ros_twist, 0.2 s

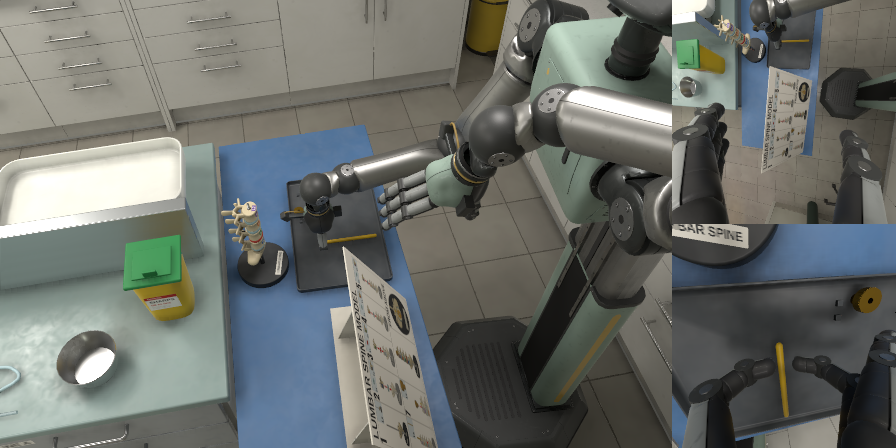R 572 -201 43, -1 -16 -99, 4 -99 16, 16, tips 0 -18 129, 23 100 131, 0 16 131, -23 103 129. L 393 147 541, 25 -26 -93, -97 -4 -25, 126, tips 0 76 145, 23 -74 147, 0 -74 147, -23 -74 147. Base. Camera 572 718 1274, -3 -61 -79, -99 10 -4

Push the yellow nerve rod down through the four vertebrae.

right_twist: {linear: {x: -0.006, y: 0.000, z: -0.039}, angular: {x: 0.08, y: 0.01, z: 0.00}}
right_gripper: {position: 0.016}
right_thumb: {thumb_x: 0.000, thumb_y: 0.000, thumb_z: 0.000}
right_index: {index_x: 0.000, index_y: 0.000, index_z: 0.000}
right_middle: {middle_x: 0.000, middle_y: 0.000, middle_z: 0.000}
right_ring: {ring_x: 0.000, ring_y: 0.000, ring_z: 0.000}
left_twist: {linear: {x: 0.000, y: 0.000, z: 0.000}, angular: {x: 0.00, y: 0.00, z: 0.00}}
left_gripper: {position: 0.126}
left_thumb: {thumb_x: 0.000, thumb_y: 0.000, thumb_z: 0.000}
left_index: {index_x: 0.000, index_y: 0.000, index_z: 0.000}
left_middle: {middle_x: 0.000, middle_y: 0.000, middle_z: 0.000}
left_ring: {ring_x: 0.000, ring_y: 0.000, ring_z: 0.000}
cmd_vel: {linear: {x: 0.000, y: 0.000}, angular: {z: 0.00}}
